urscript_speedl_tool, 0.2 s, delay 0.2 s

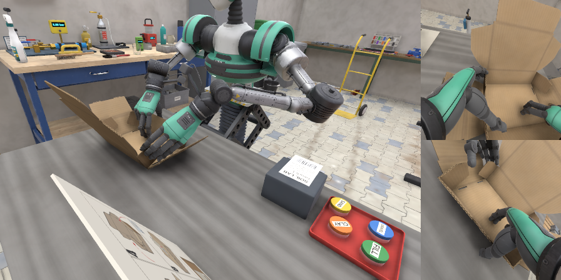R -184 387 739, 7 99 8, -33 10 -94, 75, tips 15 2 125, 24 92 125, 6 92 125, -10 40 66, -22 39 59. L -126 322 576, -54 69 49, 48 -23 85, 96, tips 15 24 117, 21 -117 117, 4 -118 119, -12 -118 115, -29 -115 94. Base. Camera 409, 3 49 87, 100 -7 0

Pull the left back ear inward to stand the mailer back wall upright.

speedl(in_tool([0.000, 0.000, 0.000, 0.00, 0.00, 0.00]), a=5) # right
rq_move(31) # right
set_thumb([0.000, 0.000, 0.000]) # right
set_index([0.000, 0.000, 0.000]) # right
set_middle([0.000, 0.000, 0.000]) # right
set_ring([0.000, 0.000, 0.000]) # right
set_little([0.000, 0.000, 0.000]) # right
speedl(in_tool([-0.029, 0.040, 0.023, 0.15, 0.02, 0.18]), a=5) # left
rq_move(0) # left
set_thumb([0.000, 0.000, 0.000]) # left
set_index([0.000, 0.000, 0.000]) # left
set_middle([0.000, 0.000, 0.000]) # left
set_ring([0.000, 0.000, 0.000]) # left
set_little([0.000, 0.000, 0.000]) # left
set_base([0.000, 0.000, 0.00])
